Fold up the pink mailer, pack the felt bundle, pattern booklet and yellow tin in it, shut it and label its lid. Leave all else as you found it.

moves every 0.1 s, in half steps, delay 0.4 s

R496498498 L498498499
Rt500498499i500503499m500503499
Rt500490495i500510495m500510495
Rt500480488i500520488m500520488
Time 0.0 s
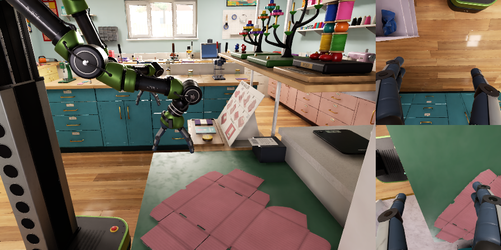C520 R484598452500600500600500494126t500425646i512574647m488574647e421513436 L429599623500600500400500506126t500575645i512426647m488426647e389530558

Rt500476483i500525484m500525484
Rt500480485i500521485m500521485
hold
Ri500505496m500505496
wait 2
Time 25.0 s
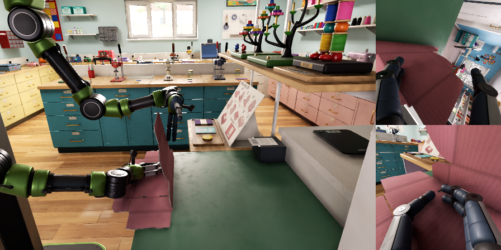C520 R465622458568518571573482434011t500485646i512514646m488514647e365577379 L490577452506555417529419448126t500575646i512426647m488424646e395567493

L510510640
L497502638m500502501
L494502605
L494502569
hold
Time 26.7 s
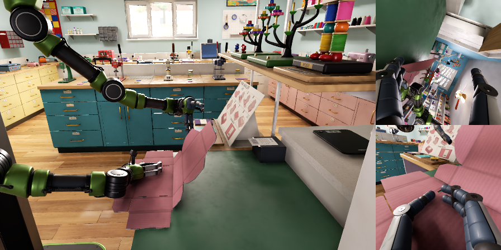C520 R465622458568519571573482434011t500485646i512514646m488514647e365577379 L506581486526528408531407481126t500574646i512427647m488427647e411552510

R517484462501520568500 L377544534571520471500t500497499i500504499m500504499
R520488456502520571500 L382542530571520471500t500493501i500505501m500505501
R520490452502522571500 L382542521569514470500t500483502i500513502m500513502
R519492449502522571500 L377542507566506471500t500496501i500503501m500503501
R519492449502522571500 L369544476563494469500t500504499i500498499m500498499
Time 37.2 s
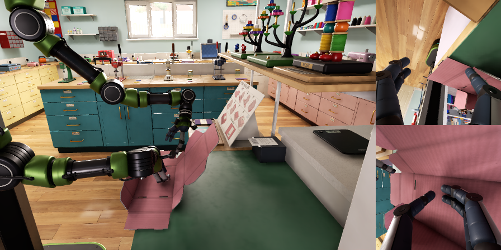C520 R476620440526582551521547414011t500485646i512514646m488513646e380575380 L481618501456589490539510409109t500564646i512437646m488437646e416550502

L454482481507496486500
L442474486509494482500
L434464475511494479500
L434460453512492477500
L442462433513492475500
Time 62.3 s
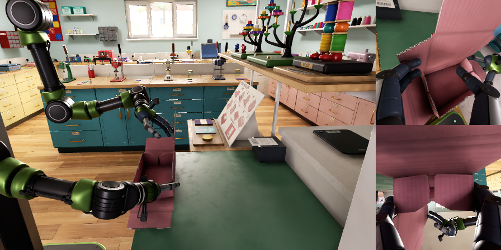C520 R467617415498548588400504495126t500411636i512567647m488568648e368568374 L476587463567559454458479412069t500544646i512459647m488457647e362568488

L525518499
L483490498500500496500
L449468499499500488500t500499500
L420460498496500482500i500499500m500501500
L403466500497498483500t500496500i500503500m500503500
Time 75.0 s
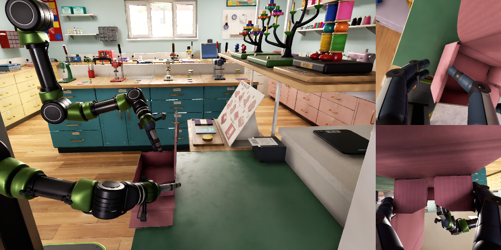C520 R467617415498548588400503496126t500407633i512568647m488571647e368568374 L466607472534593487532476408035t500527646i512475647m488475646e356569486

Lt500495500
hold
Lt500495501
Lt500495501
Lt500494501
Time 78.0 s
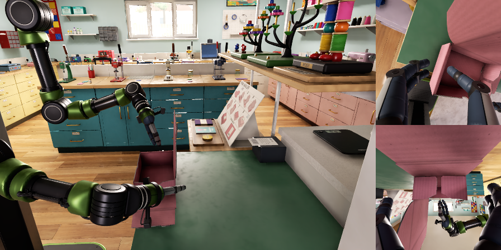C520 R471612403497553585401508492126t500406633i512593634m488593634e372567372 L465601472533594487532477408034t500526646i512475647m488475646e357569487

R449520454466468443500t500512508m500489507 L477498421492554471500t500489496i500508497m500508498
R442522455463464436500t500513508i500486508m500488508 L481498410489558470500t500494500i500505500m500505500
R447520459462462434500t500513505i500485505m500487506 L502508395478550473500t500497501i500503501
R454518463460462433500t500512504i500486504m500489505 L526522387468538479500t500499502i500501502
R467514468459460434500t500510502i500490502m500489503 L537556400468524488500i500501500
R477508470457460438500t500513501i500487501m500488501 L533588422476514494500t500490496i500508497m500507497
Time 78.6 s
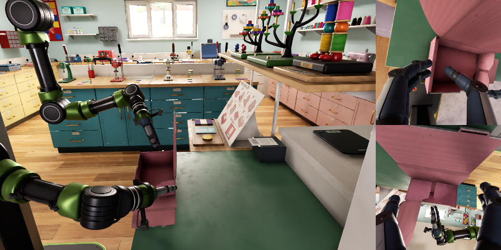C520 R466615398500563578406526479126t500417641i512583642m488583641e368568372 L464600464538590478512472405021t500519644i512481645m488480646e355569486

R487500473454460441500t500512500i500488500m500488500 L519602454486506497500t500499500i500503500m500503500
R493494474451460442500t500511500i500489500m500489500 L508596479t500495498i500504499m500504499
R497488479450458443500t500510500i500489500m500489500 L499574497t500504502i500499502m500500502
R500484482449458445500t500511500i500489500m500489500 L497552505i500499501m500500501
R497484485449458445500t500511500i500489500m500489500 L496530507
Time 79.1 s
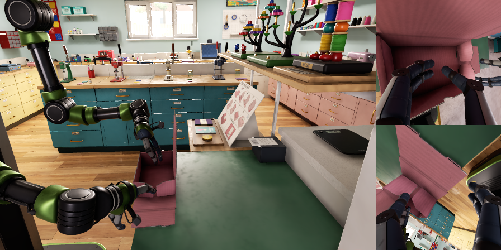C520 R459618390514579560434552446112t500435646i512563647m488565647e359569375 L468609445541580455487456411009t500513644i512486645m488485646e360568486

R487486482451458446500t500510500i500496500m500489500 Lm500497501
R464504470456460451500t500504500i500496500m500496500 L496514500m500494502
R441528457464464457500t500503500i500497500m500495500 Lm500491504
R438570450472472463500t500502500m500499500 Lm500489505
R451600455481482468500t500508499i500494500m500494500 Lm500487505
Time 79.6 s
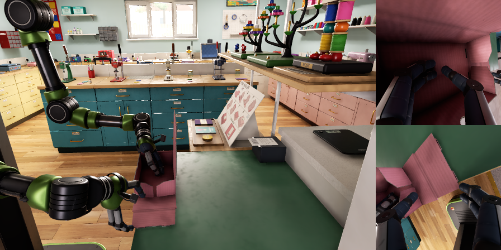C520 R459616386533587537473546416079t500452646i512547647m488549647e355569376 L469620444542578454487455412008t500515646i512486647m488492644e363568486

R485598472491502469500t500502500i500498500m500498500 Lm500486506
R514574487499518470500t500499500m500499500 L495512497m500484506
R523542498505524478500i500501500 Lm500483506
R518520500503518486500 Lm500482507
R511508501502510492500 Lm500480507
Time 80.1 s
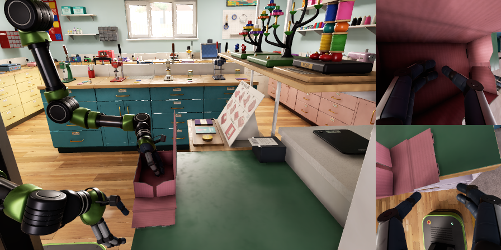C520 R450626378550582527502530405067t500459646i512542647m488543647e346568380 L469621444542578454487455412008t500515646i512486647m488493643e364568486

R504502500 Lm500479507
Lm500478507
Lm500476507
Lm500475507
Lm500474507
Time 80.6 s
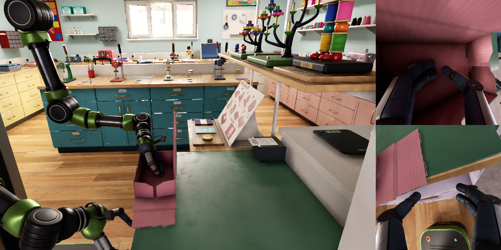C520 R454634377563575522496531405069t500456646i512542647m488543647e344568381 L469621444542578454487455412009t500515646i512486647m488492644e364568486

R501494503t500504500i500496500m500496500 Lm500473508
R505468512501500503500t500512500i500488500m500488500 Lm500472508
R510438525501498503500 Lm500471507
R513416531498488504500t500512500i500488500m500488500 Lm500470507
R511410535493474501500t500503499i500497499m500497499 Lm500469507
R512412538492460498500t500511497i500490498m500490498 Lm500468507
R516418544493450496500t500519494i500483496m500483496
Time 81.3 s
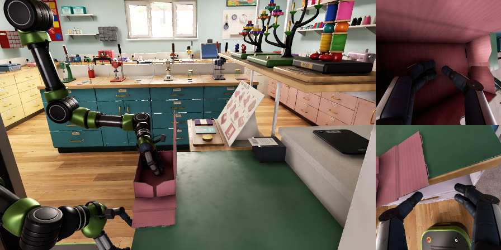C520 R454632377563575522495532405057t500462646i512537647m488537647e344568381 L469620444542578454487455412009t500515646i512486647m488491645e364568486

R517428551504448502500t500522492i500481495m500481495 Lm500467506
R518436556512452506500t500516494i500485496m500485496 Lm500466506
R527440557521460520500t500485506i500508503m500508503
R535444554525470531500t500477508 Lm500465506
R545450552519482534500t500473509 Lm500465506
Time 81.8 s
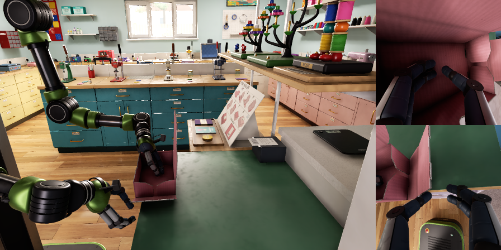C520 R456615385557576531515528405020t500483642i512520645m488520645e345568380 L469620444542578454487455412010t500515646i512486647m488490646e364568486

R550460552511492532500t500481504 Lm500465505
R543472556501498530500 Lm500464505
R536480557500500527500t500495501
R527490561503498521500t500499500 Lm500463505
R521500565510496516500t500502499 Lm500463505
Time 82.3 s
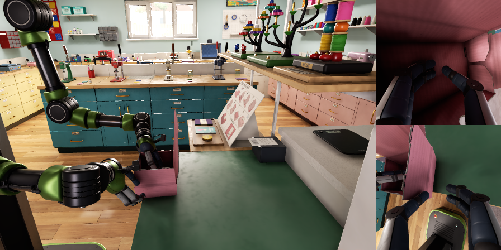C520 R461604396537577552530543415037t500470646i512524646m488524646e361569374 L469620444542578454487455412010t500515646i512486647m488489646e364568486

R515516564519492507500t500504499 Lm500462505
R506532559525490499500t500504499 Lm500462505
R493538541523492494500t500503500 Lm500462505
R483538525513496491500t500502500
R480528512499502493500t500502500 Lm500461505
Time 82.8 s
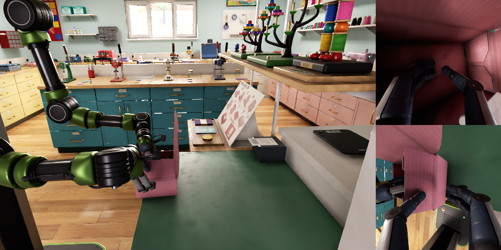C520 R467602407523581554524549416040t500467647i512525647m488525647e373567373 L469620443542578454487455412011t500515646i512486647m488488646e364568486

R485520508488506494500
R491512509476510494500t500502499 Lm500460505
R497508510471512496500t500503499
R499510511466512496500
R502512510466514496500 Lm500459505
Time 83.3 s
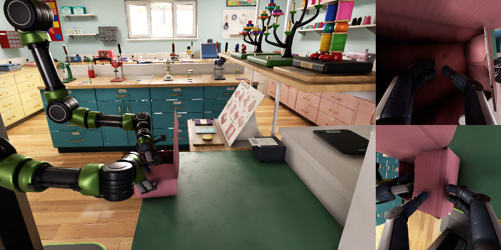C520 R466608413524574563529557423036t500471646i512525647m488525647e373567374 L469620443542578454487455412011t500515646i512486647m488488646e364568486

R502520510464514495500t500502500
R502526510466514496500t500502500 Lm500459504
R503530508464514495500
R503536508465514498500 Lm500459504
R503544508463514497500 Lm500459504
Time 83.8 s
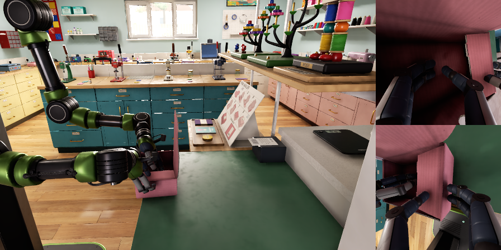C520 R465610415530584545524539411034t500473645i512525647m488525647e367568375 L469620443542578453487455412011t500515646i512486647m488488646e364568486

R503546508466514496500 Lm500459504
R502536505475510496500
Lm500458504
hold
hold
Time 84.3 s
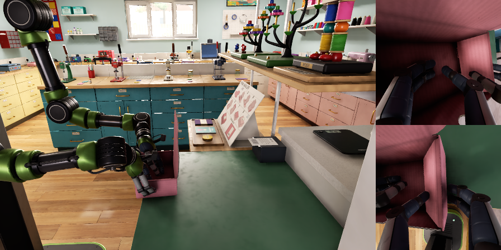C520 R466616416535591521516517403033t500474645i512525647m488525647e364568376 L469620443542578453487455412011t500515646i512486647m488487646e364568486

R501502503
hold
R502502501t500500501i500496500m500496500
R505502491499498502500i500495500m500495500
R508504479t500499500i500495500m500495500
R511504479499496502500i500495500m500495500
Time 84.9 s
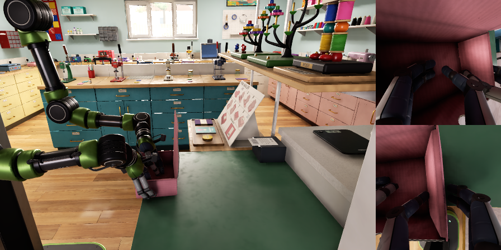C520 R466620416537592513512508401033t500474645i512525647m488525647e363569377 L469620443542578453487455412011t500515646i512486647m488487646e364568486

R513502484500496500500t500501499i500495500m500495500
R511500492506494501500t500502499i500495500m500495500 Lm500457504
R509498496513492500500t500502500i500495500m500495500
R506496496517492502500t500501500i500495500m500495500
R504496497520492501500i500495500m500495500
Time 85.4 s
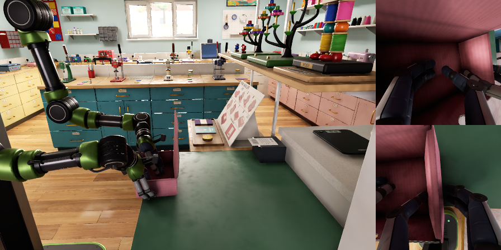C520 R467620414536592513513508401031t500471646i512520647m488520647e364569377 L469620443542578453487454412011t500515646i512486647m488487646e364568486

R503496499521492502500t500502499i500495500m500495500
R503494499521492502500i500495500m500495500
Rt500502499i500495500m500495500
Rt500506499i500496499m500496499
Rt500516496i500489495m500489495
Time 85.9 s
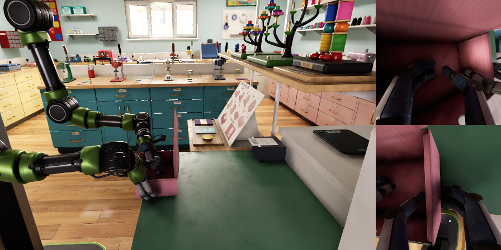C520 R468620413535591522518516403028t500468646i512513647m488513647e366568377 L469620443542578453487454412011t500515646i512486647m488487646e364568486

Rt500526491i500483491m500483491
Rt500527490i500480489m500480489
R499498502t500525490i500479489m500479489 Lm500457504
Rt500524491m500479489
hold
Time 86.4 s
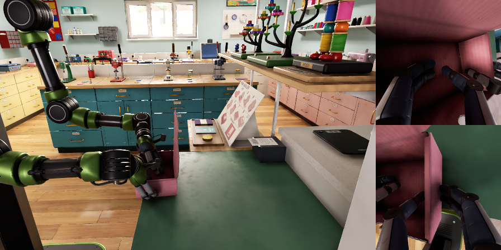C520 R468619413533589531521525406022t500470646i512510647m488510647e368568376 L469620443542578453487455412011t500515646i512486647m488487646e364568486

R499496502
Lm500456504
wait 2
R498492504511496501500
R497490505519492503500
R497488505526490502500 Lm500456503
R497486505528488503500
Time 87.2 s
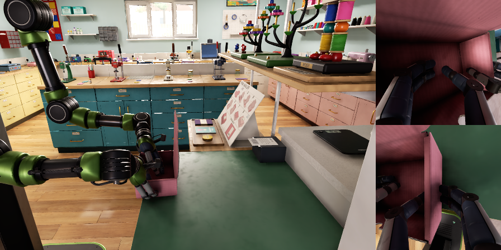C520 R468620413533589531521525406017t500474644i512508646m488508646e368568376 L469620443542578453487455412011t500515646i512486647m488487646e364568486

R496484507529488501500t500519492i500478488m500478488
R496482507528488503500t500515494i500476488m500476488 Lm500459504
R498484508521490502500 Lm500460504
Lm500462505
R499488506509496500500t500519491i500479490m500479490 Lm500463505
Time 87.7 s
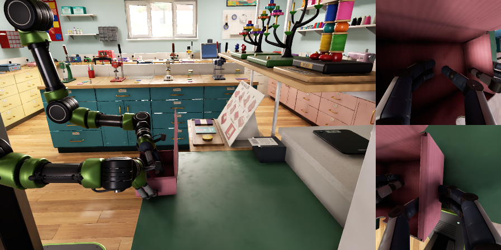C520 R468619413530585543525536410007t500483642i512507646m488507646e369568376 L469619444542578454487455412012t500515646i512486647m488485646e364568486

Lm500464505
Lm500465506
Lm500466506
R498490508503498499500 L494524499m500467506
R498496508487504498500 L494512495m500468506
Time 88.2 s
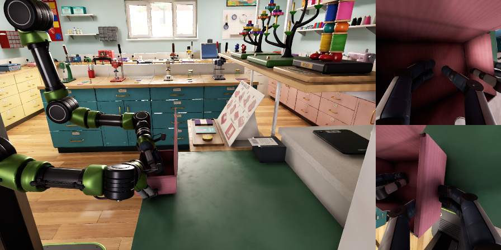C520 R468619414527582551528544415009t500481644i512507647m488507647e372567375 L469619444542579454487455411013t500515646i512486647m488484645e363568486

R500504509469512495500 L496498491m500468506
R499508511454518494500 L494482490m500470506
R499510511445522492500 L496464495m500473505
R497510510441524492500 L495440502504496500500m500480503
R498512508441526492500 L495416506509492500500m500489501
R498514508439526492500 L494400508513490500500m500514498
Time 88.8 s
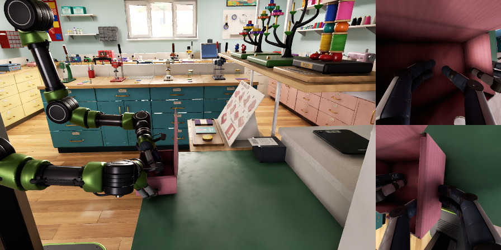C520 R468619414529585545526538411007t500482643i512507646m488507646e371568375 L469618444541579454487455411014t500515646i512486647m488481647e363568486

R499516506441524492500t500516494 L493400510515488501500m500525496
R501516503455518495500 L495426509m500525495
Rt500513496 L497456505506494501500
hold
R502516496 Lm500503499
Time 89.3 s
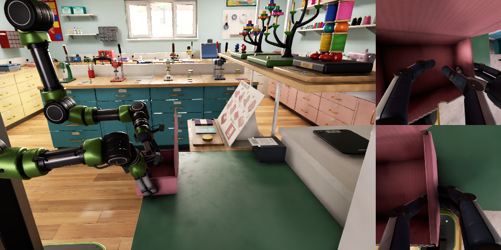C520 R468620415537593505512500401003t500484641i512505646m488505646e365568378 L468607444542580458490458410024t500515646i512486647m488461652e360568486

L501500498
hold
hold
hold
L503500499
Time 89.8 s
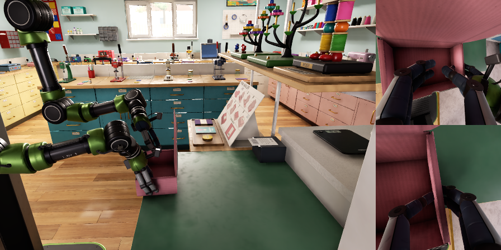C520 R468620416539591484504481402002t500486640i512505646m488505646e366568379 L468597445544582464494463407012t500515646i512486647m488485647e359568486

hold
L503502499
L503502499
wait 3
R500506496 L509498531505500503500
R505500498 L517498563510500503500
R523498516499502502500 L525496591512498504500
R545498539500504500500t500514495 L527496601513498505500
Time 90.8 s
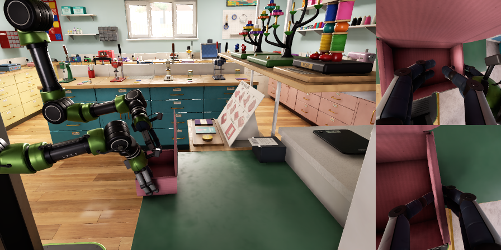C520 R468620416539591484504481402002t500486640i512505646m488505646e366568379 L468598445544582464494463407012t500515646i512486647m488486647e360568486

R561500560500506500500 L525496605513498505500
R568500570500506500500 L524494607513498505500
R570500574500506500500 L523496606513498505500
R571500572500506500500 L525496605513498505500
R568498568500506500500 L525496605515498505500
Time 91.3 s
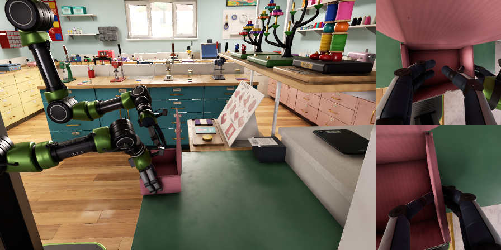C520 R472620419539591484503481402002t500486640i512505647m488506647e369568380 L472597458542585469495468405012t500515646i512486647m488486647e363568487

R562498563500506500500 L527496606515498505500
R548498547 L525496605516498504500
R530500529501504498500 L523496599514498503500
R513500514 L516496571
L509496540
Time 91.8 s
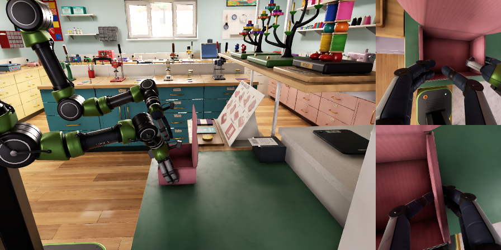C520 R486620433538591482499481402002t500486640i512506647m488505647e385563389 L477597479540589477497477403012t500515646i512486647m488486647e371567490

hold
L499498502502500501500
L498498499
hold
R498498499t500510496i500485492m500485492
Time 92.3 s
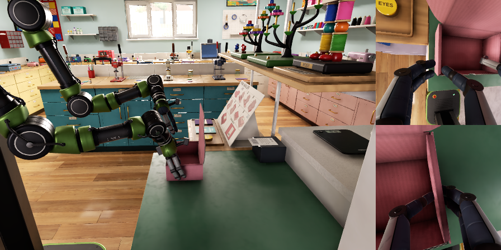C520 R492620438538591481496481402002t500486640i512506647m488505647e392560393 L481597495538591484498483401012t500515646i512486647m488486647e379564495

R498498499502498501500t500503499i500495498m500495498
R498496499t500499500i500501500m500501500
R498494499504498500500t500498500i500502500m500502500
R499494497505498498500t500497500i500503499m500503499
R499494497t500496500i500503499m500504499
Rt500485503i500517499m500517499
R498496499502500501500t500484504
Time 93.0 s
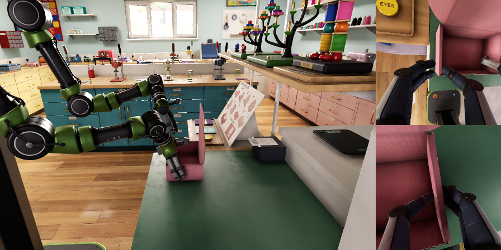C520 R491620438537591482497482402005t500485640i512507647m488507647e392560393 L481596495538591484498484401012t500515646i512486647m488486647e379564495

Rt500489504m500513500
Rt500497502i500506500
Rt500503501
Rt500505500
Rt500504500
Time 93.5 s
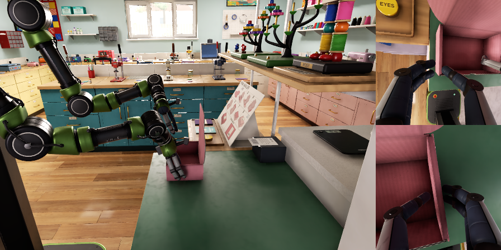C520 R492619438538591484498484401029t500473643i512519646m488519646e391560392 L481596495538591484498484401012t500515646i512486647m488486647e379564495

R497500496
hold
R498500495
hold
hold
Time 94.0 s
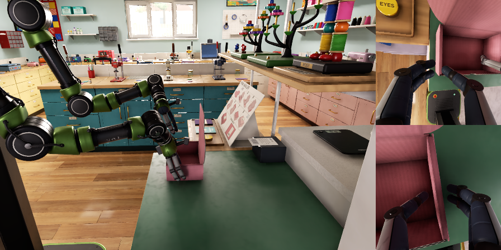C520 R492619438538591485498484401035t500472645i512525646m488525646e392560392 L481596495538591484498484401012t500515646i512486647m488486647e379564495

hold
hold
R498472499513494502500
R498444499527490505500
R498420499539486507500
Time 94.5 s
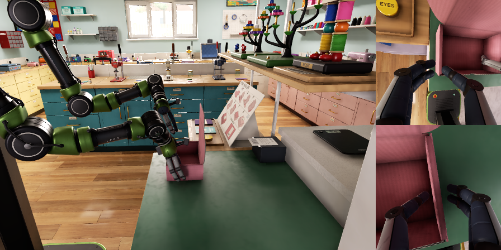C520 R492619437538591485498484401034t500473645i512525646m488525646e392560392 L481596495538591484498484401012t500515646i512486647m488486647e379564495

R500414496544488507500
R509432478543510508500
R518456460540534509500
R518486460534546513500
R511504470526544511500
R504510484517530506500
